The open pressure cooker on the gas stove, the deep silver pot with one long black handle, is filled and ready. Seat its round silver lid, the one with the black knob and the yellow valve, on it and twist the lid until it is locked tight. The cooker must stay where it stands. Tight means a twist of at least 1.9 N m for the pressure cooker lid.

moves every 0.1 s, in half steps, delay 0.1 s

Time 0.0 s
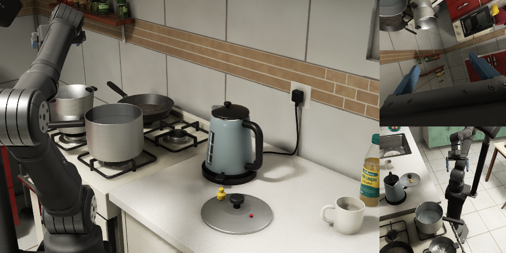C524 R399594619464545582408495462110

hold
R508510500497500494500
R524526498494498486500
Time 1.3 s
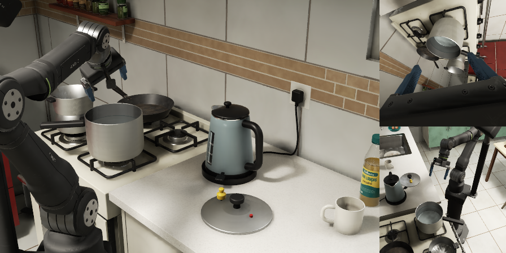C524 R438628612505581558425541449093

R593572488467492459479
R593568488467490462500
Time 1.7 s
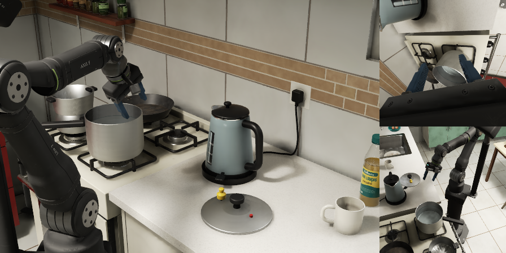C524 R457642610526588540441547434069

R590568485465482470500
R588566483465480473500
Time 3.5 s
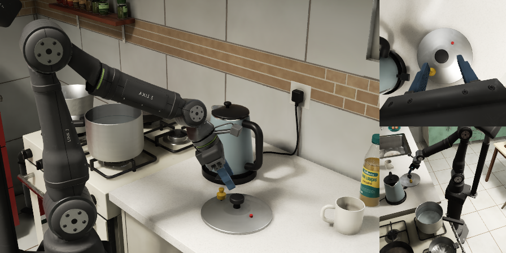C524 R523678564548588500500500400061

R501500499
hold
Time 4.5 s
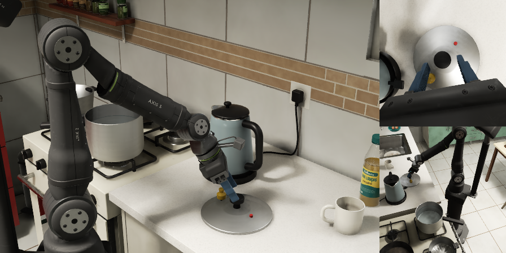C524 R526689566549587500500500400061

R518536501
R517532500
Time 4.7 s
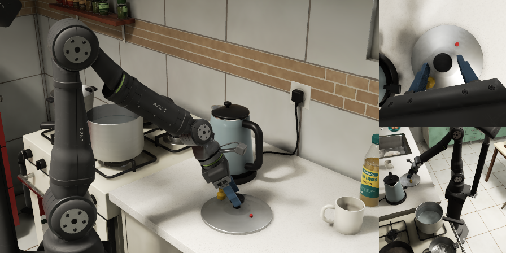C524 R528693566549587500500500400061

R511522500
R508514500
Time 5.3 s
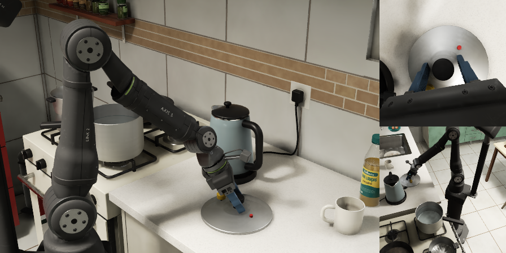C524 R530697566549587500500500400061

R500500500500500500460
hold
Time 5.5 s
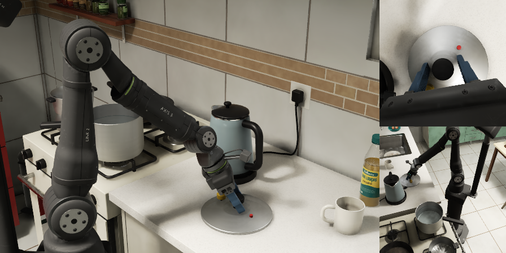C524 R530697566549587500500500400061

R500500500500500500460
R500500500500500500490
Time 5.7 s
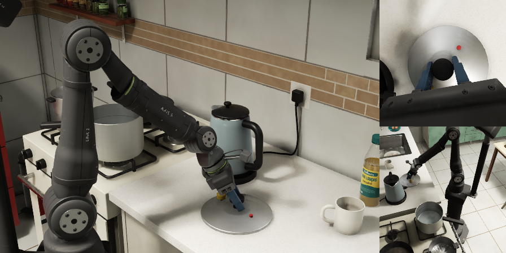C524 R530697566549587500500500400041

R500500500500500500490
R500500500500500500490
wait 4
R501486499500498500500
R503470497500494500500
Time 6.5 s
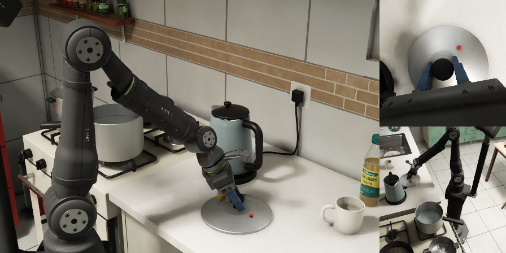C524 R530697566549587500500500400041

R507448490500490500500
R513428484500490500500
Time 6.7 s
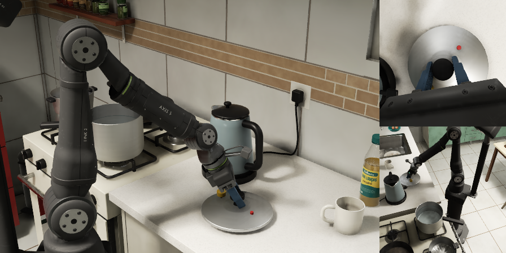C524 R531694565549587502503500400041

R515410479500488500500
R520400480500486500500
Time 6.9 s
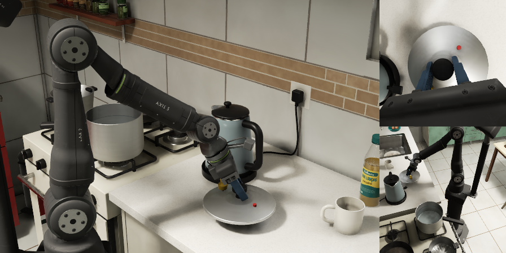C524 R532685563548587504507500400041

R521392482500486500500
R521390490500486500500
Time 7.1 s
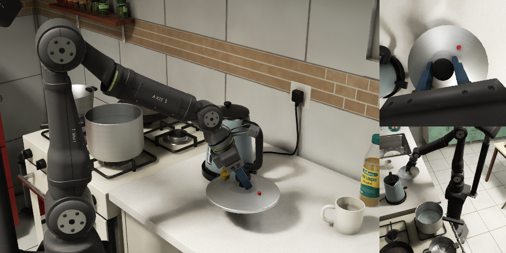C524 R534675561548588506512500401041

R518390501499484499500
R514394514500484497500
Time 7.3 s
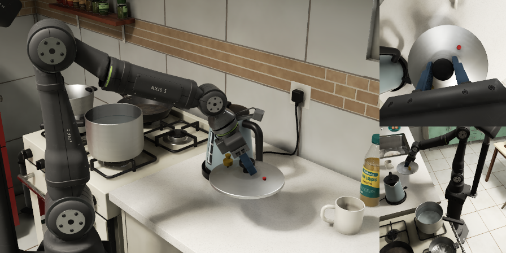C524 R536663561547588509518500402041

R509394531501482499500
R503400548500482500500
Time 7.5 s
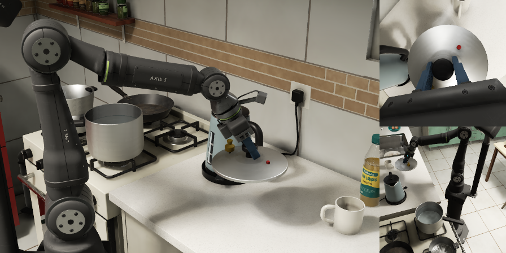C524 R537652562548587512524500403041

R495412565500480500500
R485424578500480500500
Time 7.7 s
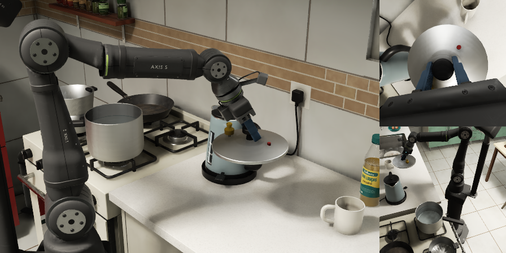C524 R537642568546587515530500405041

R475438588500478500500
R465452595500478500500
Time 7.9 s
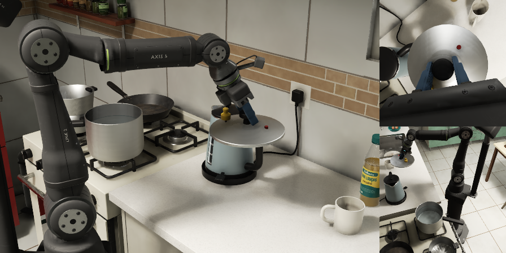C524 R535634577545587518537500407041

R457466598501478499500
R449478596503478500500
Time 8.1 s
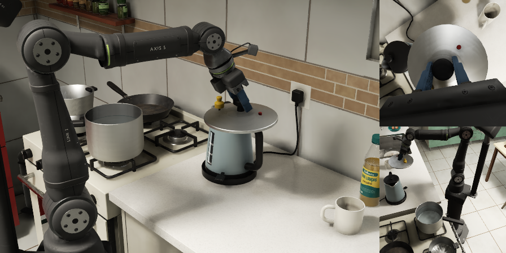C524 R531630587544587521545499411041

R440488595501478501500
R434494592501478501500
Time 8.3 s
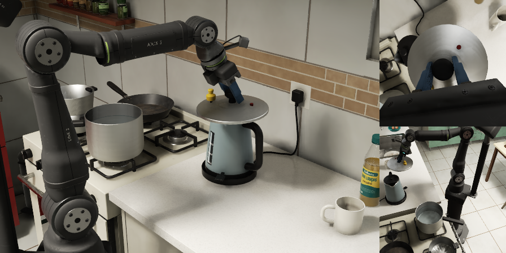C524 R526628597542587525552500415041

R428502589500478500500
R424508582500478500500
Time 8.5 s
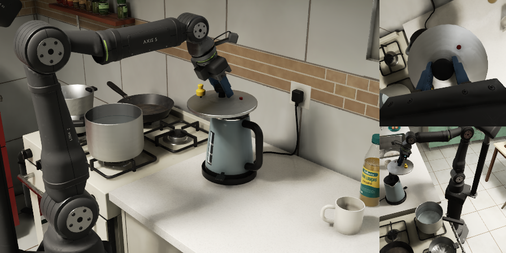C524 R519628606540587528559500419041

R418514577501480501500
R415516571501480501500
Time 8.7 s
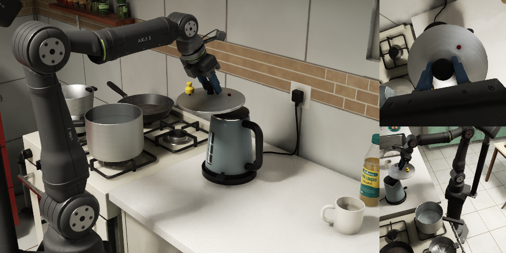C524 R510629615538587531565499424041

R410518568501478501500
R406520564500478500500
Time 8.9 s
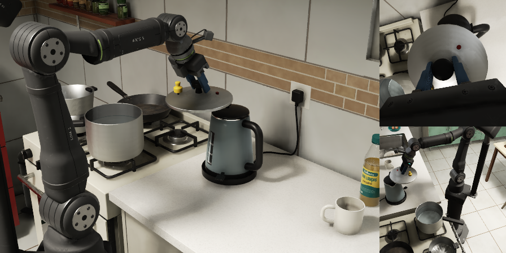C524 R501631622535587534570500429041

R405522558500478500500
R403522556501476501500
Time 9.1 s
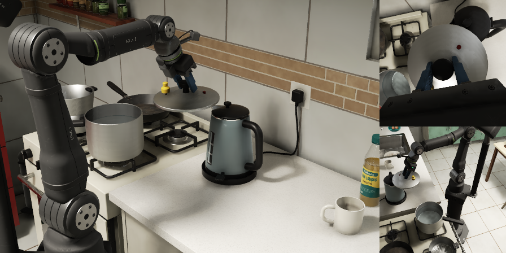C524 R492633629533587536575499434041

R401522554501476501500
R401522551501476501500
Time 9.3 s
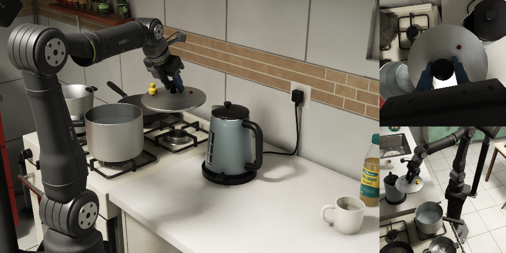C524 R481635635529587539581500441041

R398520551501476501500
R400518550501476501500
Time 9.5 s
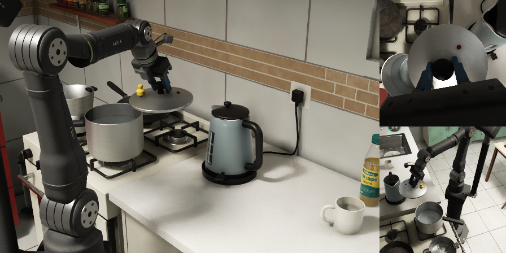C524 R471637640526587542586500448041

R400520553499474501500
R401520554500474500500
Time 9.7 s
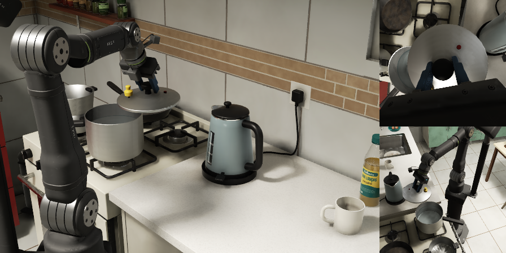C524 R460639645522587544590500456041

R403518556500474500500
R405518556501474501500
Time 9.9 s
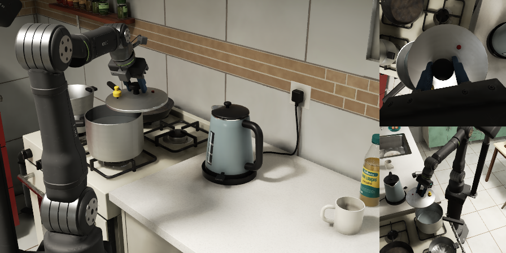C524 R450641651518587546593499464041

R418518551500478503500
R432516546500482500500
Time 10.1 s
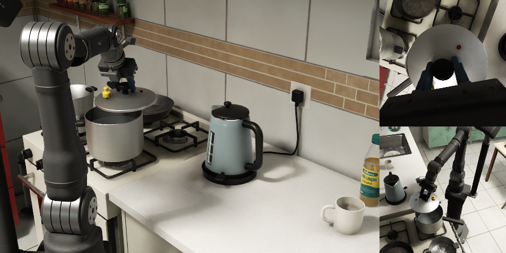C524 R441643657513587547596500473041

R452516534500486500500
R472514520501492501500
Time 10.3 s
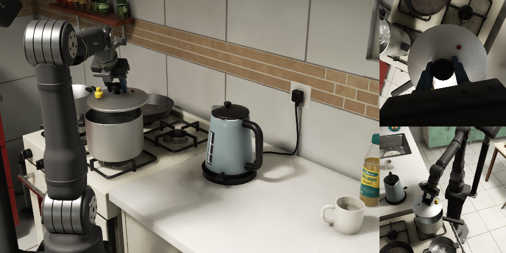C524 R434645661511587548598499479041

R487508510
hold
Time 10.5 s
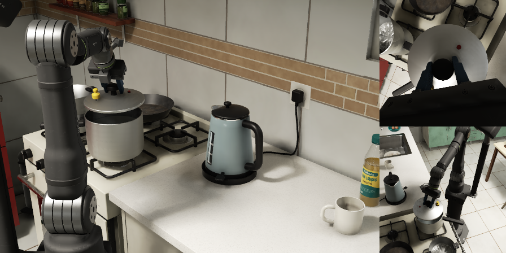C524 R432646663509587548598500481041

hold
hold
R499512499497500500500
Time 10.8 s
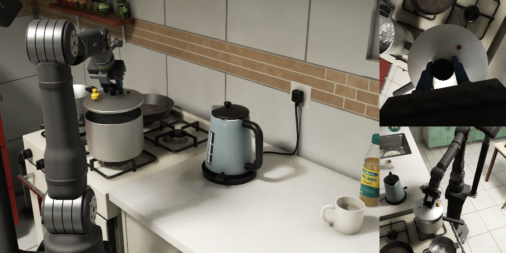C524 R431647663509587548598500481041

R496524499496500501500
R496532499496500501500
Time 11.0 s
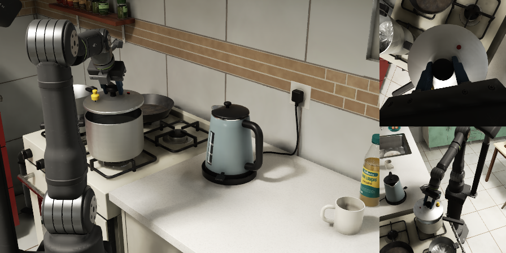C524 R431648663509588547598500481041

R497530497496498501500
R499528499
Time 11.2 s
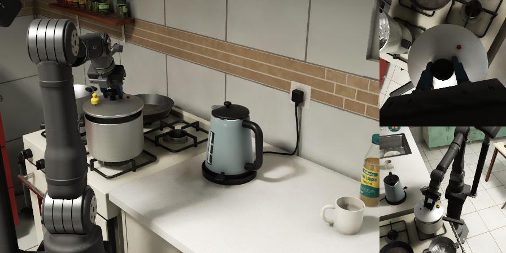C524 R431652663509588546598500481041

R499522499
R499516499
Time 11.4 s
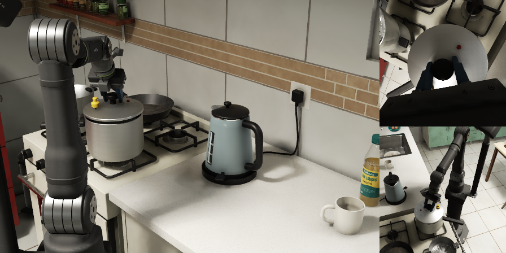C524 R431655663508589545598500482041

R500512500
R500510500
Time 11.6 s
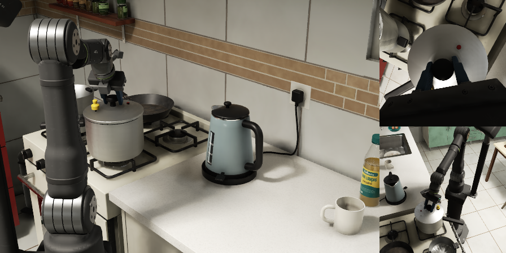C524 R431657663508589545598500482041

R500510500500502500500
R501508499500512500500
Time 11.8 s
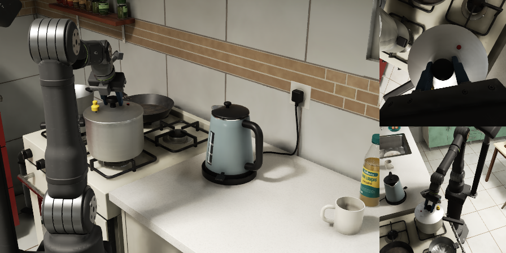C524 R431657663508589545598500482041

R503508500500522500500
R503508500499532499500
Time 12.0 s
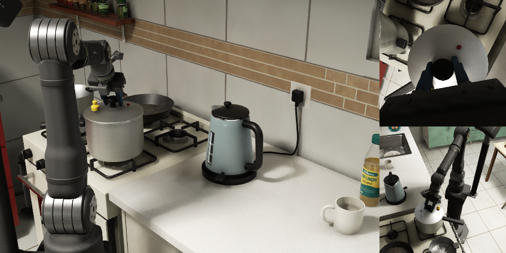C524 R431657663510588545597500477041

R504508499497538500500
R504508499499540501500
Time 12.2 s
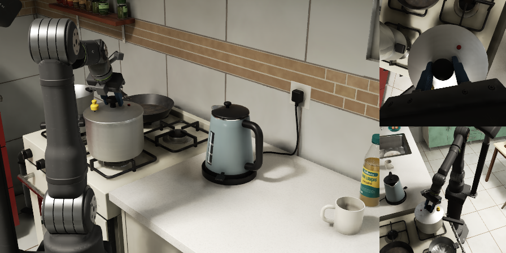C524 R431657663516589544594500466041

R503506497500536500500
R501498499
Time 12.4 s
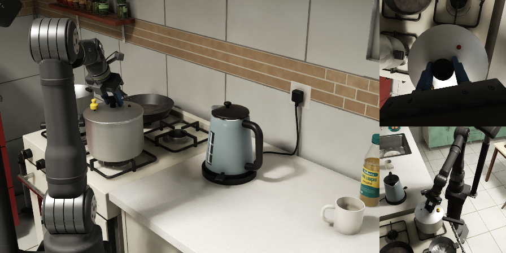C524 R431657663522589541588500453041

R500490500
R500488500
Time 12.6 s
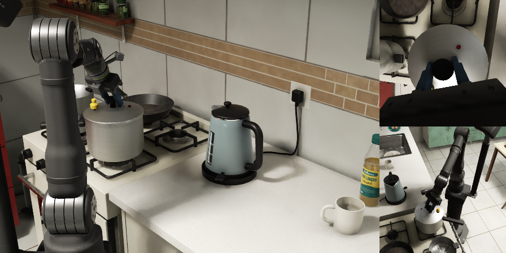C524 R431657663523589540586500449041

R500488500500502500500
hold
hold
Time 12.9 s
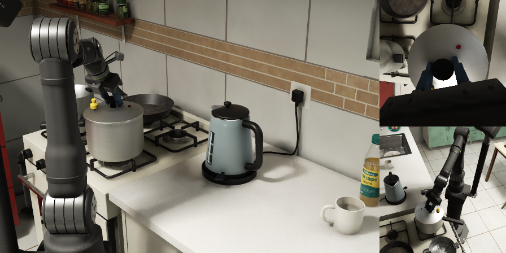C524 R431657663523589539586500449041

R500498500500500500500
hold
hold
hold
R500500500500500500521
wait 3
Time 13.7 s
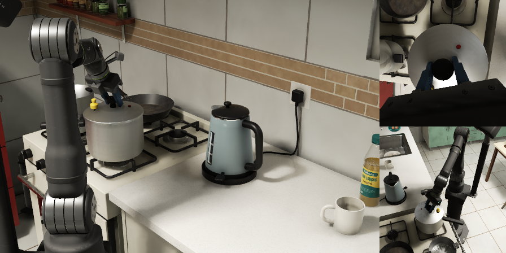C524 R431657663523589539586500449041

hold
hold
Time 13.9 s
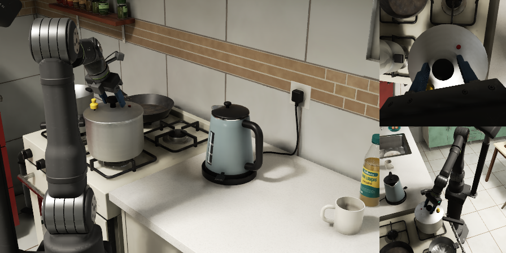C524 R431657663523589539586500449062

R499500499
R499482493496502499500
R494460486492504497500
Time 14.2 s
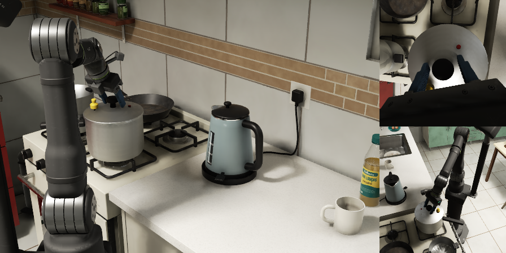C524 R431657663523589539586500449062

R479446482483504497500
R462444479473506496540
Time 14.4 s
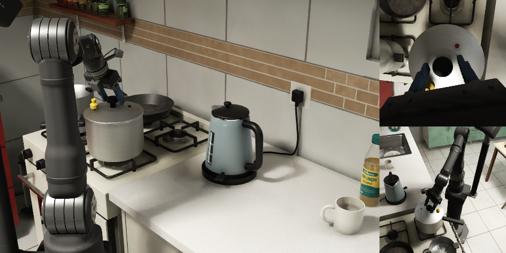C524 R431653661524590537585498448062

R435464489467508496540
R409490500466508494540
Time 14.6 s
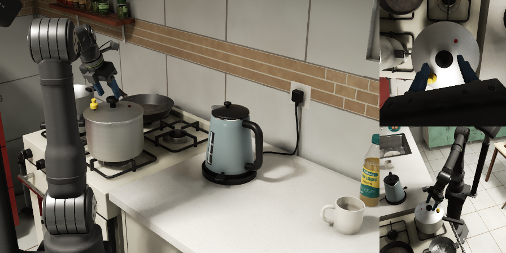C524 R427647659526592528584492447062

R398518509466508494540
R397530510466508494540
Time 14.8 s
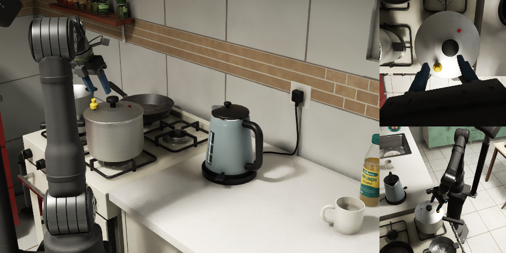C524 R418646659529594516583484446065

R407540509467508496523
R422544505470508496500
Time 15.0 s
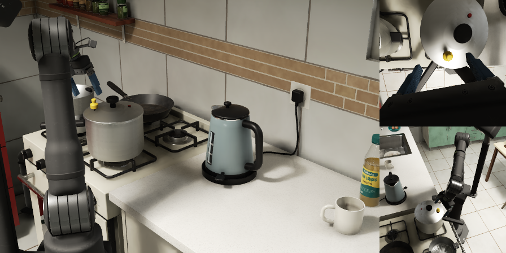C524 R408648660531595504580476446102

R449548500475506497500
R477550494480504497500
